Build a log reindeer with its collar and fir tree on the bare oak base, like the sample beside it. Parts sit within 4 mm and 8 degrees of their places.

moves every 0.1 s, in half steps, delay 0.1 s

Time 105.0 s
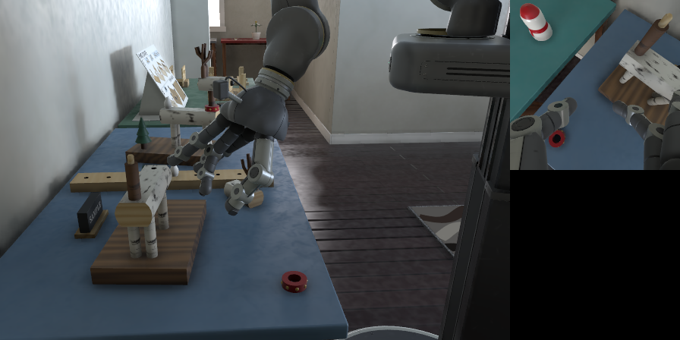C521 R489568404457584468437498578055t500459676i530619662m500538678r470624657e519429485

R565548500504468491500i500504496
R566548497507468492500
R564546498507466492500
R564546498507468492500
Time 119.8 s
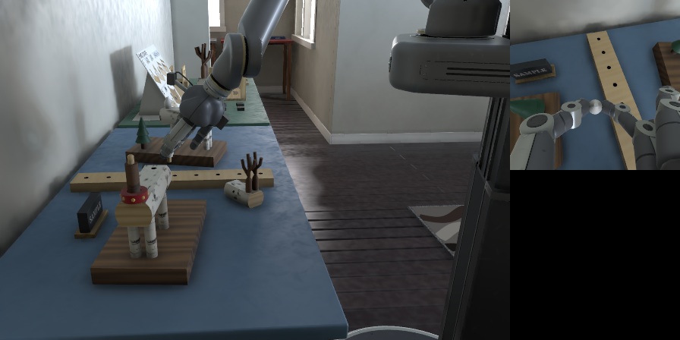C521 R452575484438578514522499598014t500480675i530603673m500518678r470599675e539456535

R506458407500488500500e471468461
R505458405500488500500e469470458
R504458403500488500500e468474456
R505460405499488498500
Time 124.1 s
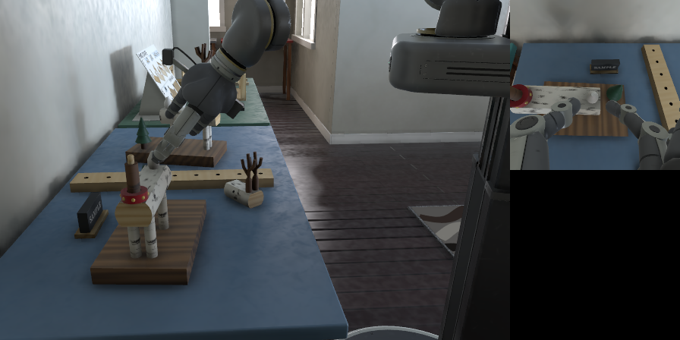C521 R461558439437578505505497600038t500466676i530624658m500527678r470624657e522443510

R535504549504530503500m500514500e503488492
R533518550504534503500t500491500r500501499
R537524544504536503500
R552524530504536503500
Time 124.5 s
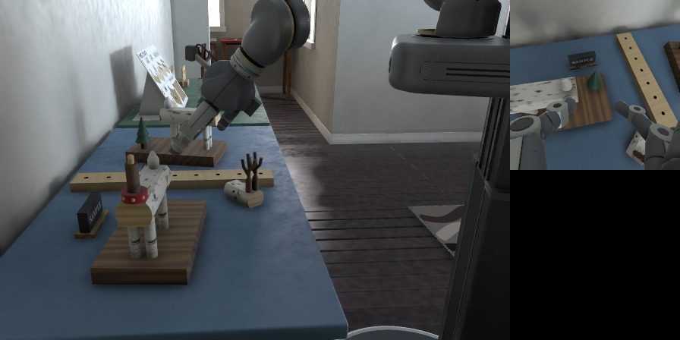C521 R470559450439576520527496596060t500457676i530624657m500541678r470624658e524440509

R566522513504536503500t500499500e460506437
R579522500506534503500e451510419
R588526495508534503500e448514401
R588538504508534503500r500502498e450522404
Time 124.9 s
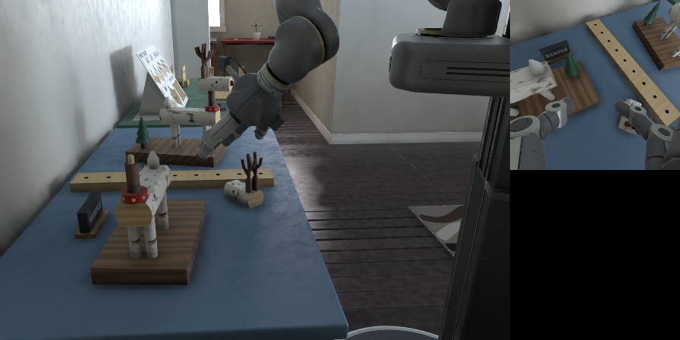C521 R485564453444574538551495586062t500456676i530624657m500542678r470623658e516440497

R583550520505532502500e457536421
R571562537503528501500e463550451
R555568550502524499500e471560479
R533574555502518499500e476566506
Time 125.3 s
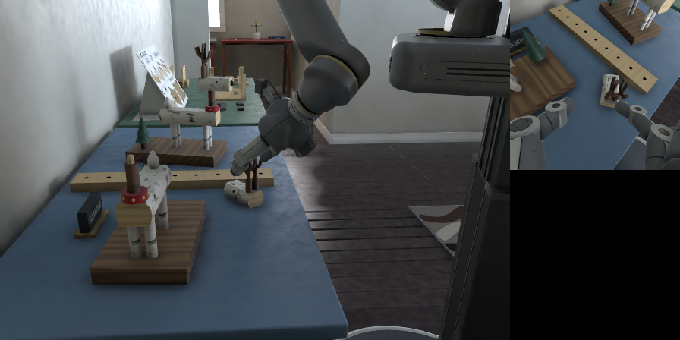C521 R502575459453572551569494572063t500456676i530624657m500542678r470623659e507448481

R511574555502512499500e483568524
R495560546501508497500e493552535
R487542532
R490522516
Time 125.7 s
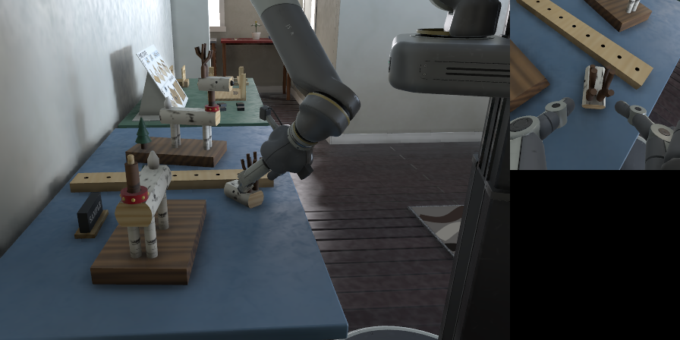C521 R504590470458572556575493565063t500456676i530624657m500542678r470623659e503462485

hold
hold
hold
hold
R493510508
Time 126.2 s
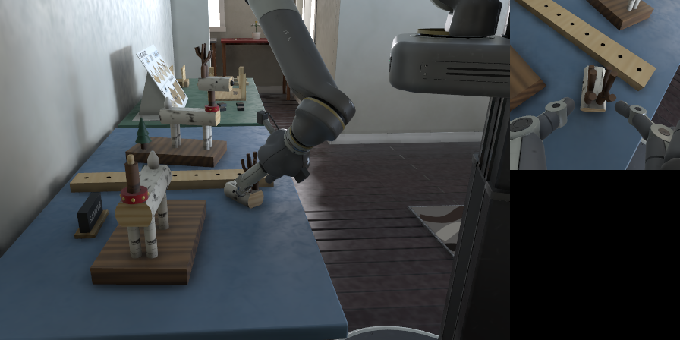C521 R503592471459572556575493566063t500456676i530624657m500542678r470623659e503464487

R486522516
R483532523
R479534525e503528528
R483528520e504524525
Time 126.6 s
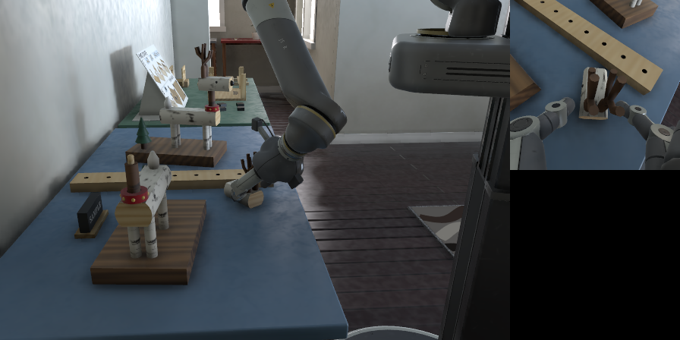C521 R500597475459572556575492566063t500456676i530624657m500542678r470623659e503467489

R490518514498500501500e504514516
R495508507e503504510
Re501504502
hold
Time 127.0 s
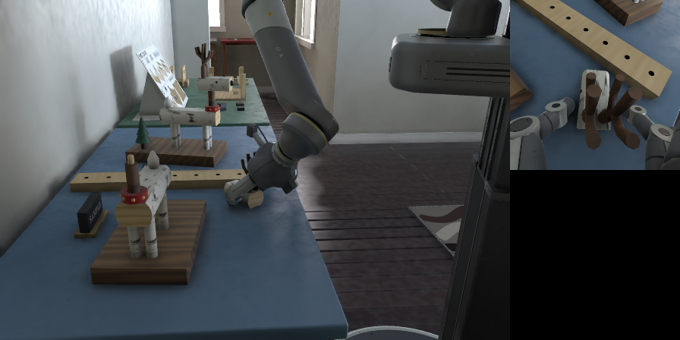C521 R498600478458572555575493566063t500456676i530624657m500542678r470623659e504471493

Rt500504500m500496500r500502498
Rt500505500m500495500
Rt500505500m500495500
Rt500505500m500495500
Rt500505500m500495500
Rt500506500m500495500
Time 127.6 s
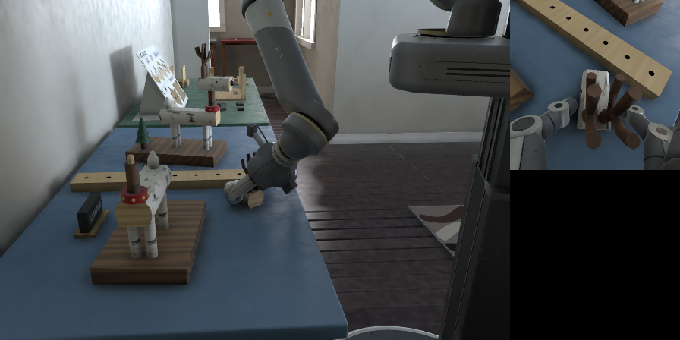C521 R498600478458572555575493566053t500461676i530624657m500537678r470622660e504471493

Rt500506500m500495500
Rt500501500m500495500
Rt500509497i500498502m500486496r500501499
Rt500518494i500494505m500471490r500498502
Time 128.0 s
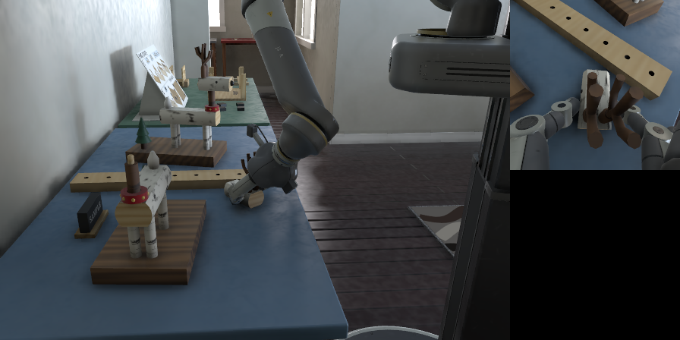C521 R498600478458572555575493566045t500464676i530624657m500533679r470622660e504471493

R498496501t500527490i500493506m500461483r500494505
R497478499t500526491i500492506m500462484r500492506
R495454498500496500500t500526491i500492506m500461484r500491506e512454510
R480430497495486496500i500492506r500494504e534422539
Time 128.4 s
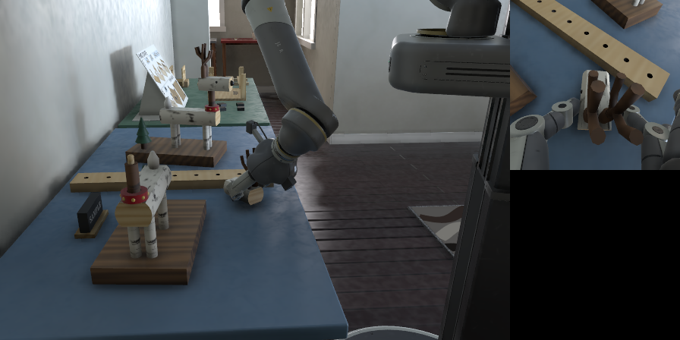C521 R497597477458572555575493566042t500466675i530616663m500532678r470613667e505469493

R467414497491478491500i500492505r500498501e557398558
R457416495488472490500i500492505
R452426494488468490500i500492505r500503498
R449434493489466488500i500492505
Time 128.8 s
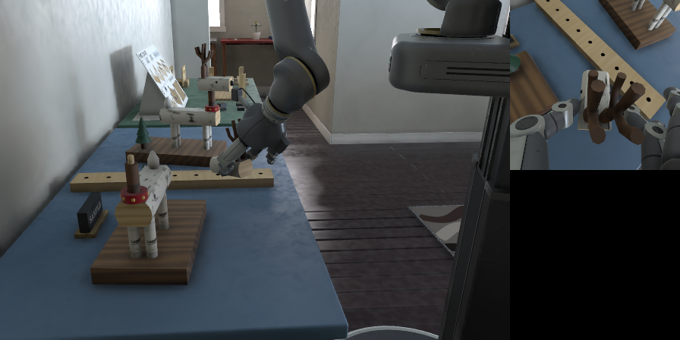C521 R489580476454578542562494579042t500466675i530607670m500532678r470604673e516449504

R451440492491466487500i500492505e580422542
R451442492491466487500i500493504
R451442492490466485500
R451444487493466486500
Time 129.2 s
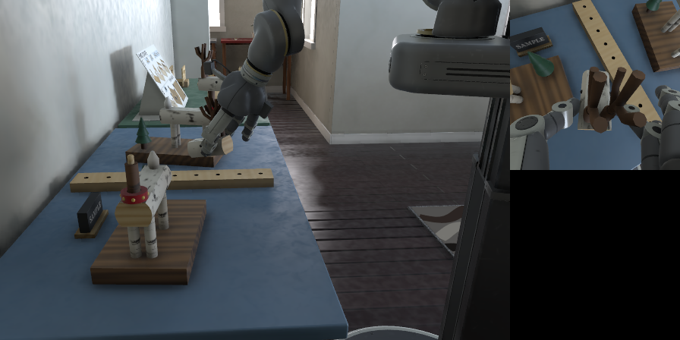C521 R479567474454585525539494592042t500466675i530598675m500532678r470604673e532431511

R453446484493466486500e546450494
R456450480494466488500
R459454478494466489500
R465458471496466488500
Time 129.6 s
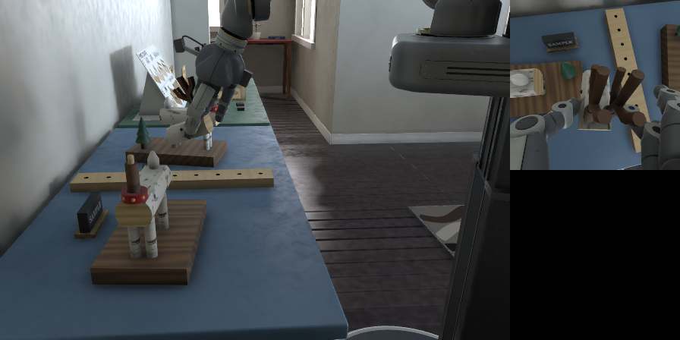C521 R469556470459591509513496599042t500466675i530597676m500532678r470604673e543419509

R464458462499466489500e508498503
R471466454500464491500
R480474449499462494500
R486480439499462498500
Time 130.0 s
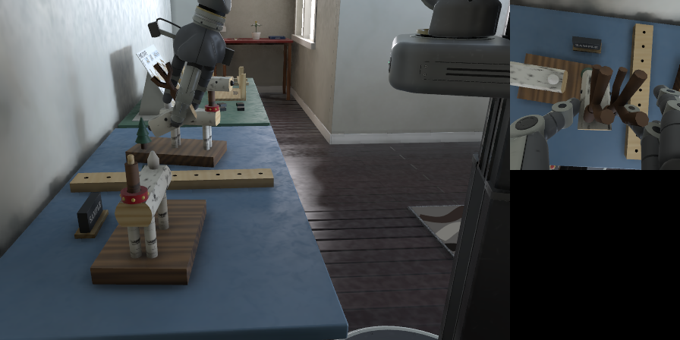C521 R462547460465594498486497599042t500466675i530597676m500532678r470604673e544418509

R492486429500464500500
R497490429499464503500
R497492434497464504500
R496492441497464506500
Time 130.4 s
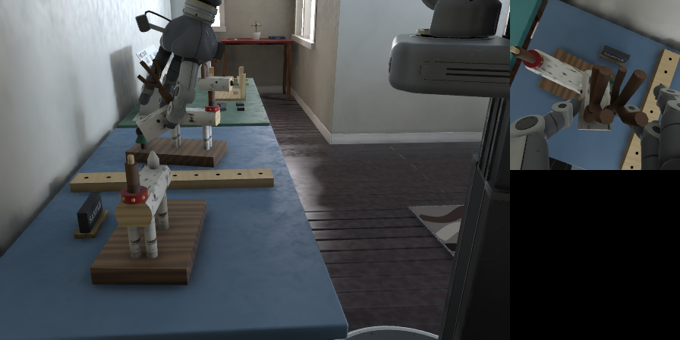C521 R460545445467594488459497591042t500466675i530597676m500532678r470604673e541422511

R495490446496464509500e486534525
R494490449494464510500
R495490455493464508500
R494490458491464509500
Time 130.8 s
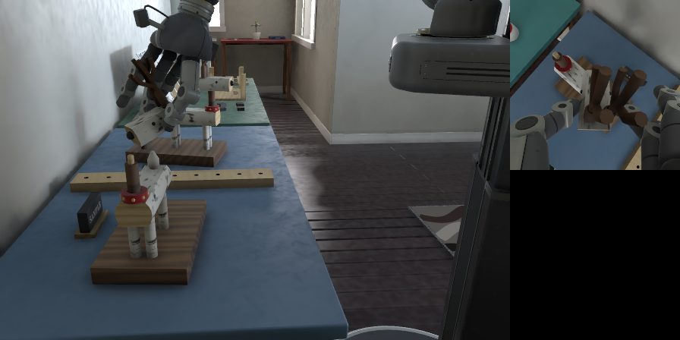C521 R459543433466591476435496576042t500466675i530597676m500532678r470604673e537429515

R492490459489464510500
R491490462489466510500
R490490464489466510500
R490490464489466508500
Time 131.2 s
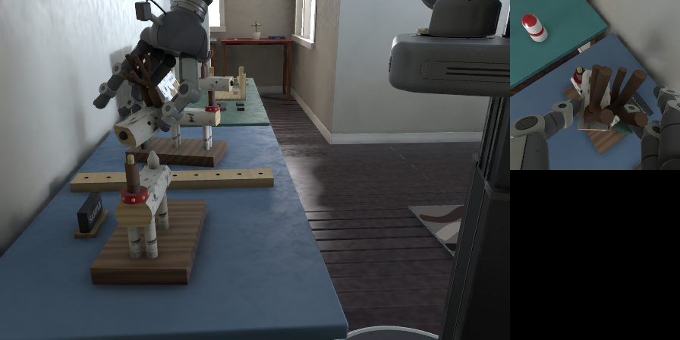C521 R457540423468586461417495556042t500466675i530597676m500532678r470604673e534441522

R491492466488466506500
R491492466486466507500
R490490464486466507500
R490490464487464505500
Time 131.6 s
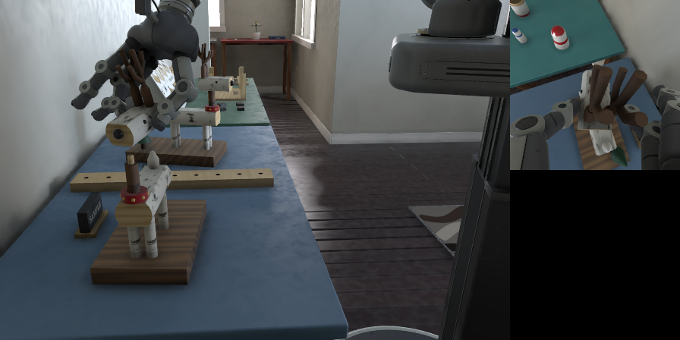C521 R455538415476580445406494532042t500466675i530597676m500532678r470605673e531458529

R490494464486464503500
R490502467486468503500
R492512472488474504500
R495524482492484502500
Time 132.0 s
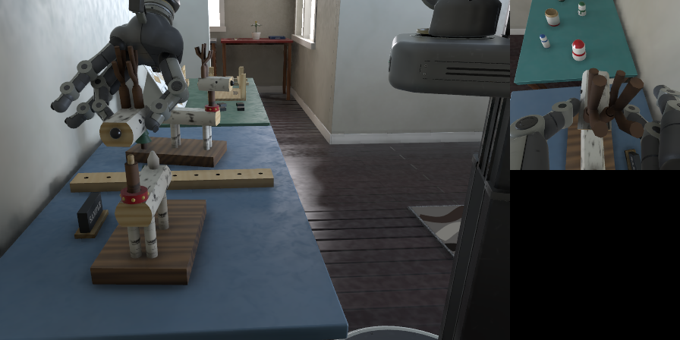C521 R453538407490574433400494508042t500466675i530597676m500532678r470605672e526478528

R498534492496492500500
R499526498
hold
hold
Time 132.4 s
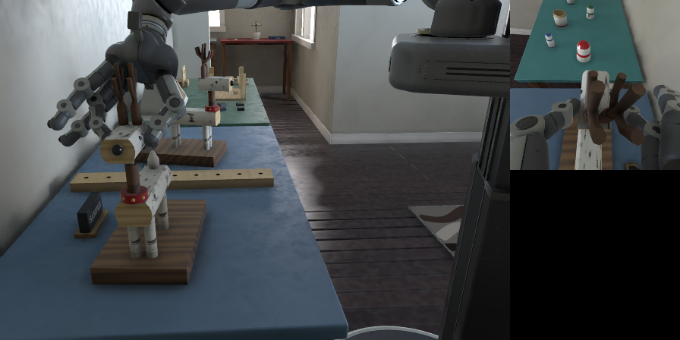C521 R453543405494571430400493502042t500466675i530597676m500532678r470605672e523487526

hold
R500504500
R500508500496502502500
R499510498
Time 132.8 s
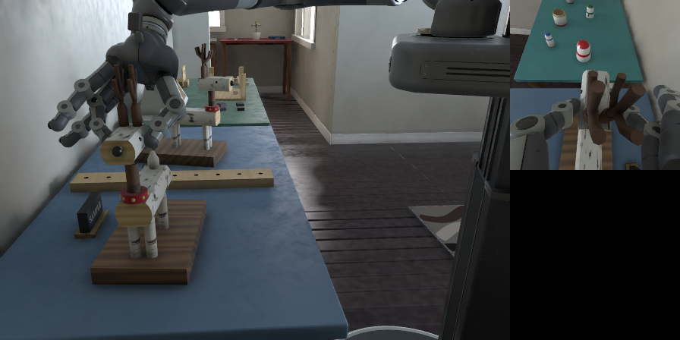C521 R453544405494571430400493502042t500466675i530597676m500532678r470605672e523487526

R500510500
R500510500
R500510500
R500510500
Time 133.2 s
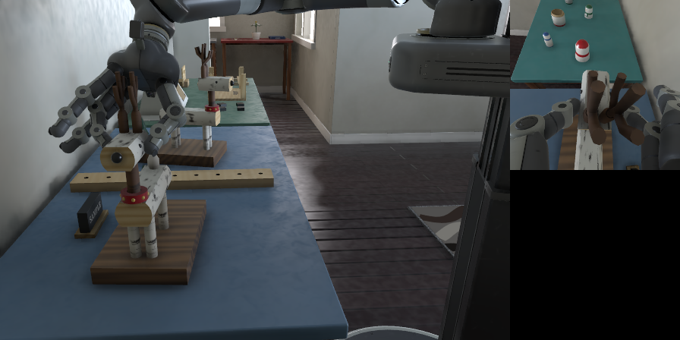C521 R453546405493570429400493503042t500466675i530597676m500532678r470605672e524489527

R500510500
R500510500
hold
hold
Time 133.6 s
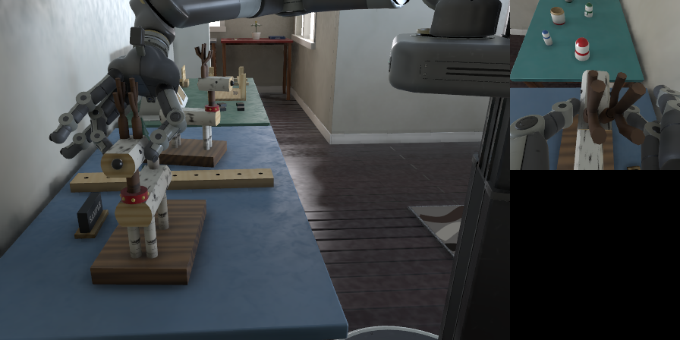C521 R453548405493570429400493503042t500467675i530597676m500532678r470605672e524491527

hold
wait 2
Re497478499
Re497464499
Re497468499
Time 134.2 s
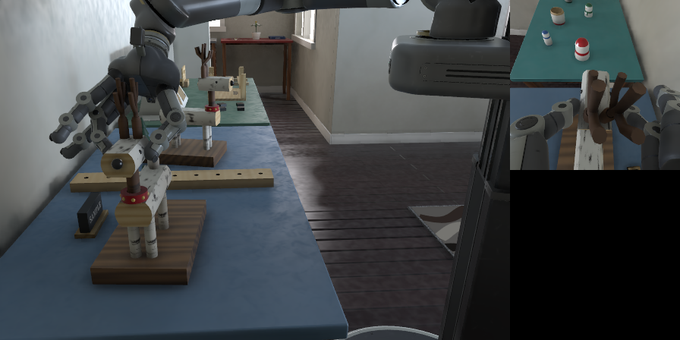C521 R453548405493570429400493503042t500467675i530597676m500532678r470605672e524489527

R500502504493500499500
R499504512479500499500
R500506518473500500500
R500506518471500501500
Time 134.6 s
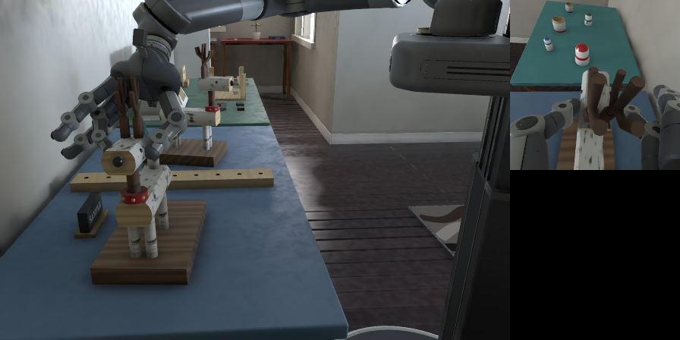C521 R453549406493563423400493504042t500467675i530597676m500532678r470605672e526491529

R499506516471500501500
R500506513470500500500
hold
R498502501504500500500
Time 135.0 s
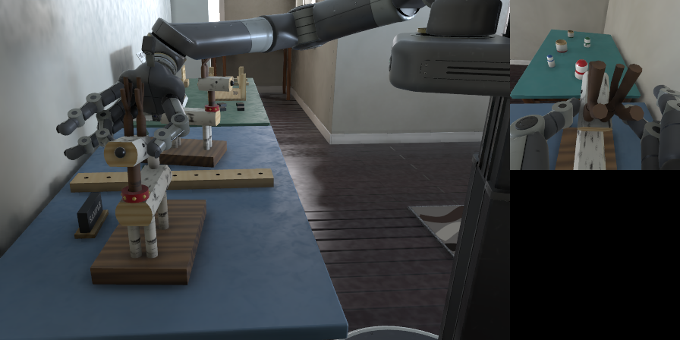C521 R453549409492546411400493505042t500467675i530597676m500532678r470605672e535511532

R499502494518500500500
R500502491520500499500
R500502491518500500500
R499502489516500501500
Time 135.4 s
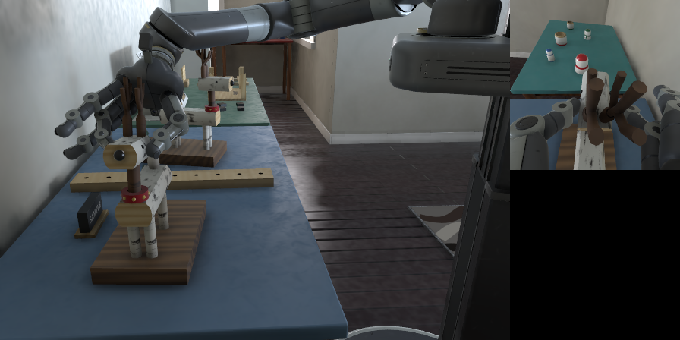C521 R453549408493555417400493504042t500467675i530597676m500532678r470605672e531504532

R501502488516500501500
R501502488515500499500t500524492m500462484
R500502491511500499500t500512497m500481494r500501499
Rt500499500m500500501r500501500
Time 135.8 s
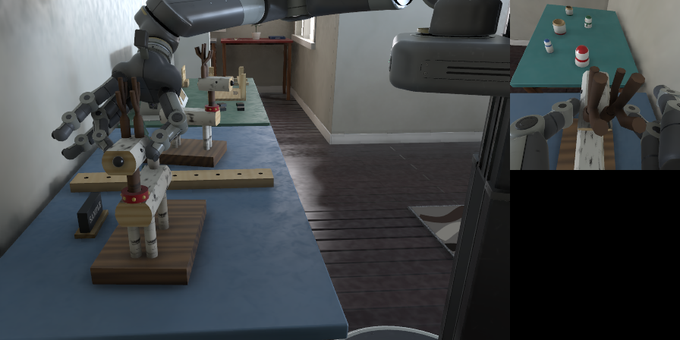C521 R453549406493564424400493504042t500467675i530597676m500532678r470605672e527494529

R500502500503500501500t500498500m500501500r500501500
Rt500497500m500502500
Rt500497500m500503500
Rt500492500i500509495m500508500r500506496
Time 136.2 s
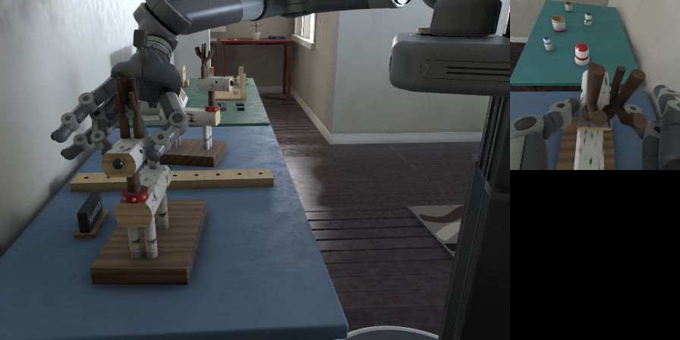C521 R453549405492565425400493504047t500464675i530597676m500535678r470605672e526491529

Rt500492500i500516491r500508495
Ri500516490r500514490
Ri500514490r500509493
Ri500510492r500506495
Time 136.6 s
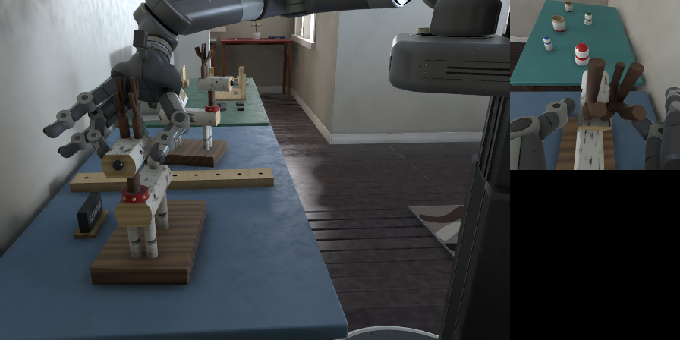C521 R453549405492565425400493504061t500457675i530612668m500542678r470613667e526491529

Ri500511491r500505496
Rr500506495
Ri500505496
Rr500505496
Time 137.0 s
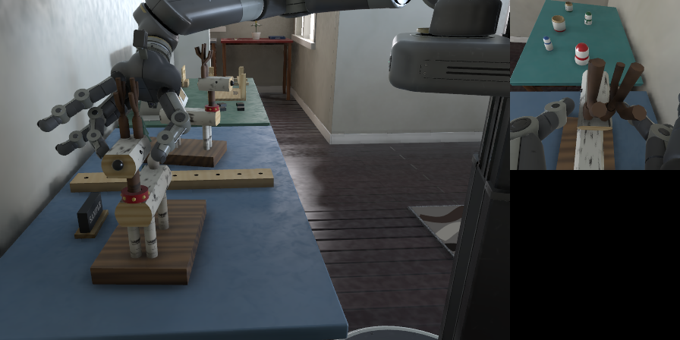C521 R453549405492565425400493503063t500456675i530623658m500542678r470617664e526491529

Ri500501499r500505496
R500492509
R500478522r500505495
R511464537502506499500
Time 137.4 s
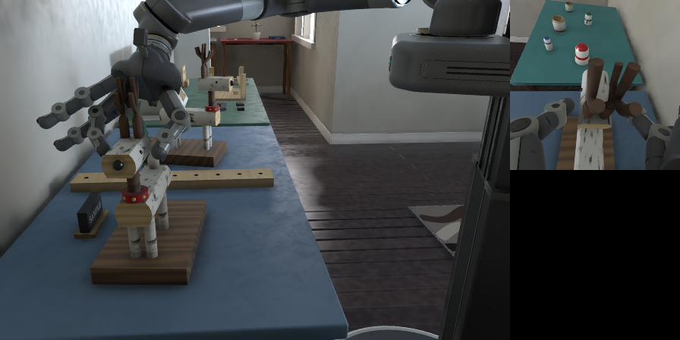C521 R453548407492566425400493503063t500456675i530624657m500542678r470621660e526491529

R528452549504514498500r500503497
R546450553505522497500r500505496
R558456551506528495500t500499501m500501500
R564462545506532495500t500491501m500509500
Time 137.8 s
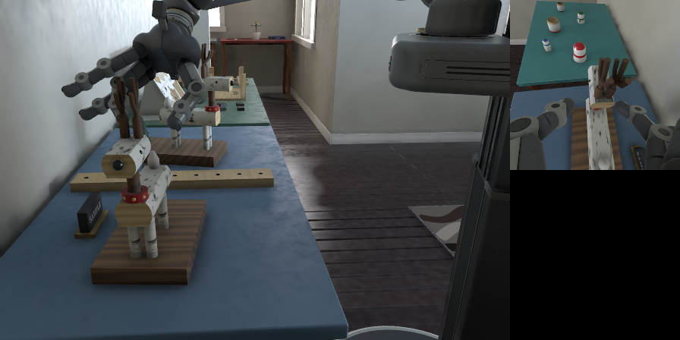C521 R460538418484568429402494517063t500456675i530625657m500542678r470623659e536480537

R566466540506534495500t500484501m500516500r500501499
R565468538505534493500t500486500
R565470538507532492500
R563470539507532492500
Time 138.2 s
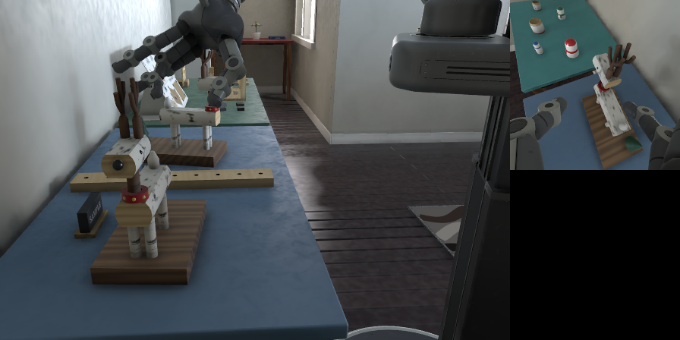C521 R474530427469572438409497542090t500443676i530625657m500556678r470625657e554453542

R562470537504532491500
R552474531503526492500
R536482522502518495500
R520490512501510497500
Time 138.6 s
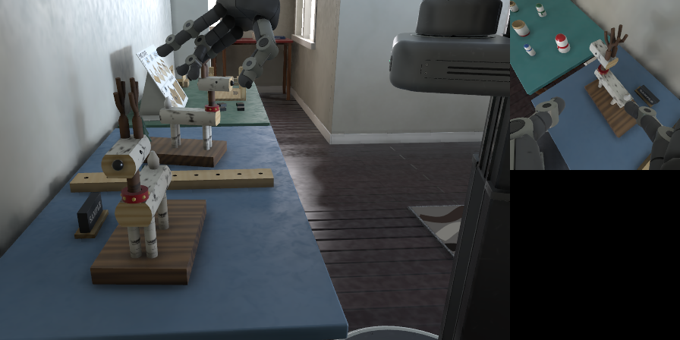C521 R487524435460576449421500562094t500441676i530625657m500558678r470625657e573427535

hold
hold
hold
hold
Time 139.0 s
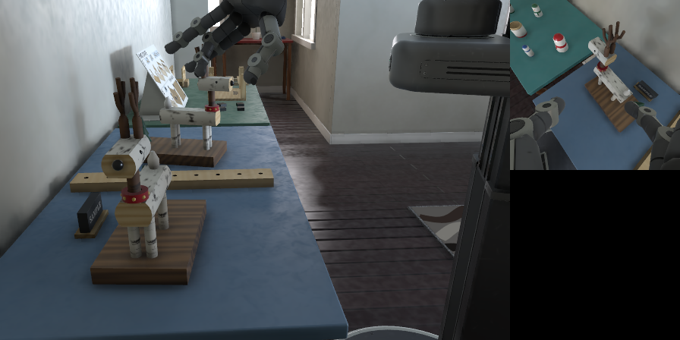C521 R489523436459577450423500564094t500441676i530625657m500558678r470625657e577423533

hold
hold
hold
hold
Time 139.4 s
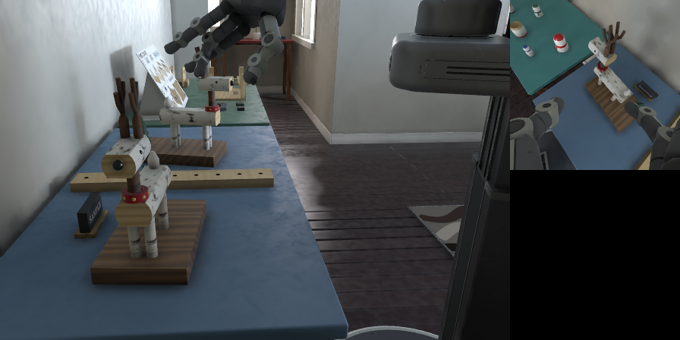C521 R488523436459577450423500564094t500441676i530625657m500558678r470625657e577423533

hold
hold
hold
hold
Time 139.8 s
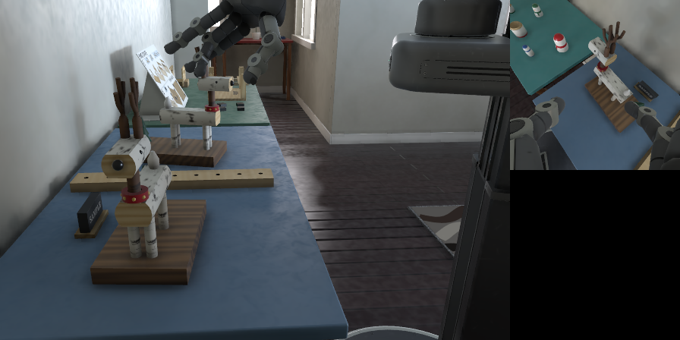C521 R488523436459577450423500564094t500441676i530625657m500558678r470625657e577423533

done
